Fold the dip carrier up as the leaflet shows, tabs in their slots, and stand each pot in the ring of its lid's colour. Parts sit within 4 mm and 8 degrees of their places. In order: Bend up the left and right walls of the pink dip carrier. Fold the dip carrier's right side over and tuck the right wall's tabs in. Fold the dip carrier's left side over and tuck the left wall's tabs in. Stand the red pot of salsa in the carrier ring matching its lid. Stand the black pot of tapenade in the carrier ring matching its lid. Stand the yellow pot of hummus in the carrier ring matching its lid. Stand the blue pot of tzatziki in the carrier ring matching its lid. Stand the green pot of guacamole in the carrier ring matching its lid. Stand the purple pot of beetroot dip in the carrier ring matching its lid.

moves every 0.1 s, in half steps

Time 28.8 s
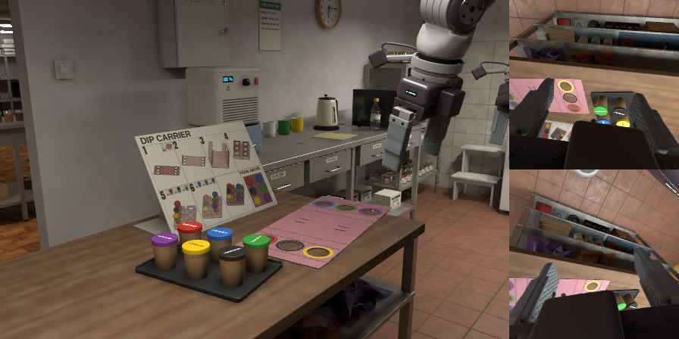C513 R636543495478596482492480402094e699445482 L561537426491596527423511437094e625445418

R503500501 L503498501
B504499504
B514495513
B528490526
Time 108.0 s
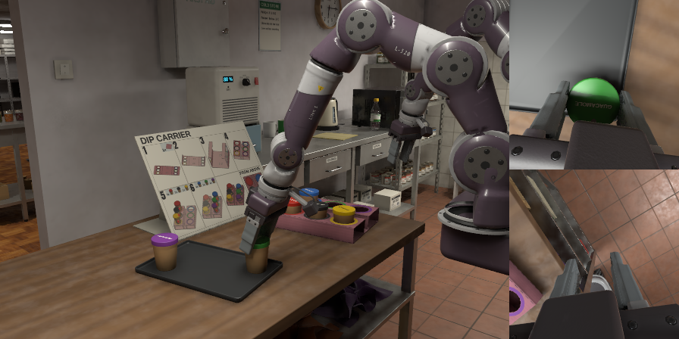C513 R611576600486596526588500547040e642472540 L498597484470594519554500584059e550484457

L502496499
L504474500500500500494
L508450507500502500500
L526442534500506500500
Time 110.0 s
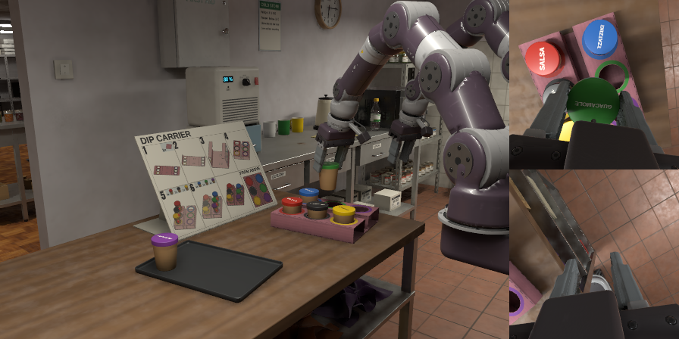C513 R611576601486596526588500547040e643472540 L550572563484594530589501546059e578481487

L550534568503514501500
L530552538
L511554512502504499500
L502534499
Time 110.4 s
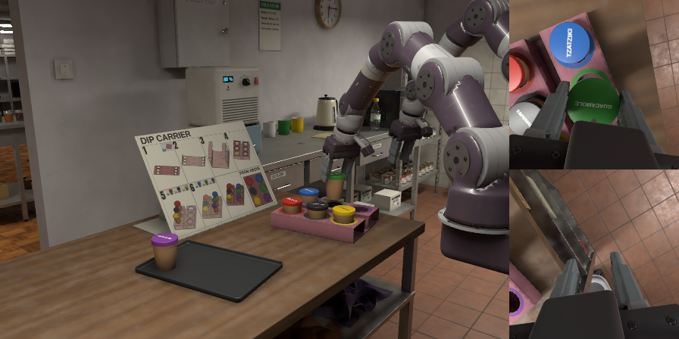C513 R611576601486596526588500547040e643472540 L555583571485594531591501542059e580489495

hold
hold
hold
L499518498
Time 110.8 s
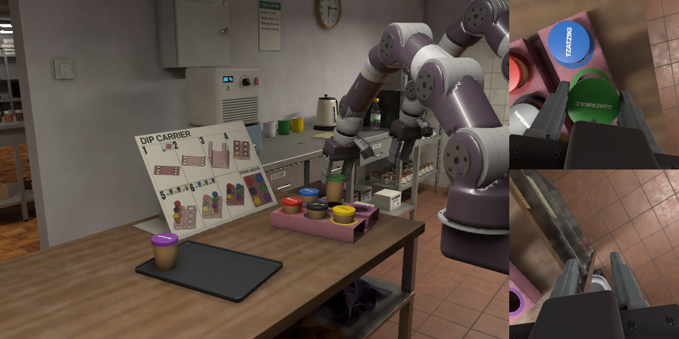C513 R611576600486596526588500547040e643472540 L555583571485594531591501542059e580490496

L497538499
L497548499
L499546498
L501538497
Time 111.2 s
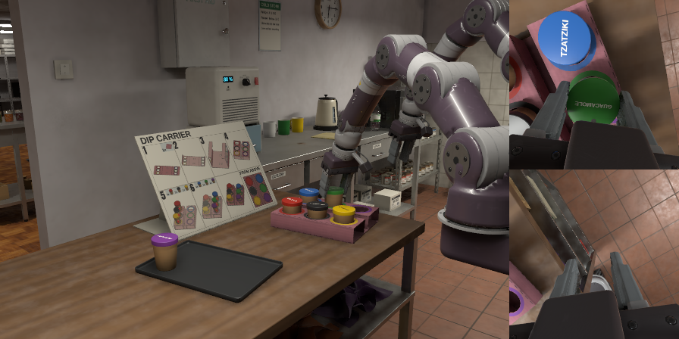C513 R611576601486596526588500547040e643472540 L555594571485594531591501542059e579496499

L503528496
L501514497
hold
hold
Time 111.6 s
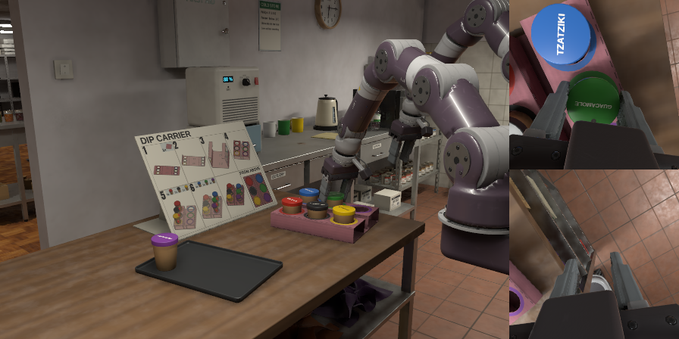C513 R611576600486596526588500547040e643472540 L555597571485594531591500542059e578498501

hold
hold
L500500496500500500515
hold
hold
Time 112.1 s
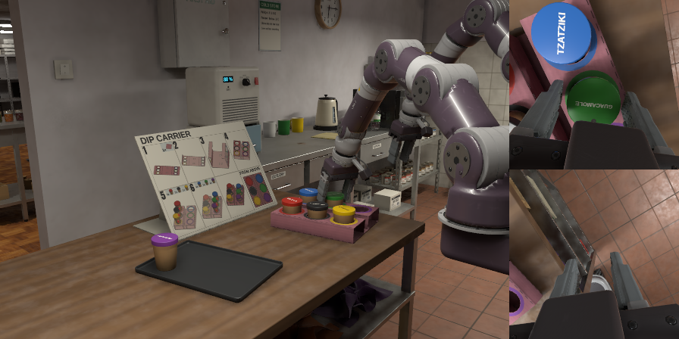C513 R611576601486596526588500547040e643472540 L555597571485594531591500542074e578498501

hold
L501484497
L501458497
L494436494
L484424484500496500500
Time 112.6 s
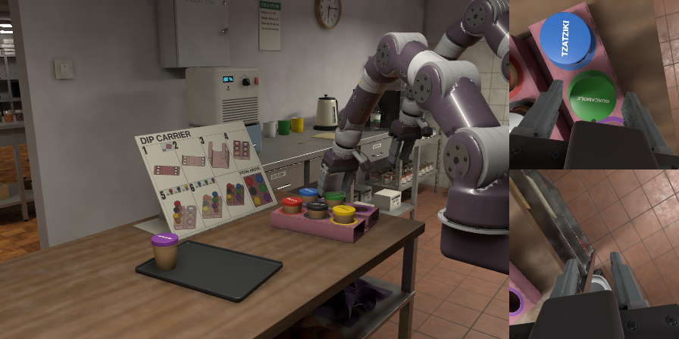C513 R611576601486596526588500547040e643472540 L555590570485594532591500542074e579493498

L461436467500492500500
L434466447500490500500
L417492434500486500500
L413502430501484502500
